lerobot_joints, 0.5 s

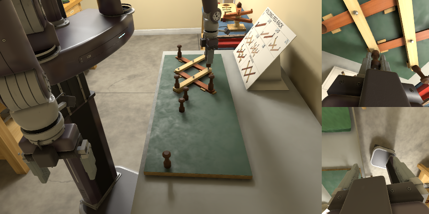R joints 40 25 28 122 0 4 22, 271 -362 227, 0 0 -100, -88 -47 0, 94. L joints 49 71 3 90 0 17 164, 338 507 96, 0 0 -100, -55 83 0, 25. Torso joints 944. Base. Camera 608 -536 633, -38 69 -61, 90 43 -7
{"right_j1.pos": 39.8, "right_j2.pos": 25.3, "right_j3.pos": 27.7, "right_j4.pos": 122.5, "right_j5.pos": 0.3, "right_j6.pos": 4.2, "right_j7.pos": 21.7, "right_grip.pos": 100, "left_j1.pos": 49.0, "left_j2.pos": 70.8, "left_j3.pos": 3.1, "left_j4.pos": 89.7, "left_j5.pos": 0.4, "left_j6.pos": 16.6, "left_j7.pos": 164.3, "left_grip.pos": 27, "t1.pos": 943.8, "forward.pos": 0.0, "left.pos": 0.0, "turn_left.pos": 0.0}

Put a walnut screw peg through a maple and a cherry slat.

{"right_j1.pos": 39.9, "right_j2.pos": 25.3, "right_j3.pos": 27.7, "right_j4.pos": 122.5, "right_j5.pos": 0.1, "right_j6.pos": 4.2, "right_j7.pos": 21.9, "right_grip.pos": 100, "left_j1.pos": 49.0, "left_j2.pos": 71.0, "left_j3.pos": 3.2, "left_j4.pos": 89.6, "left_j5.pos": 0.3, "left_j6.pos": 16.3, "left_j7.pos": 164.4, "left_grip.pos": 0, "t1.pos": 943.8, "forward.pos": 0.0, "left.pos": 0.0, "turn_left.pos": 0.0}
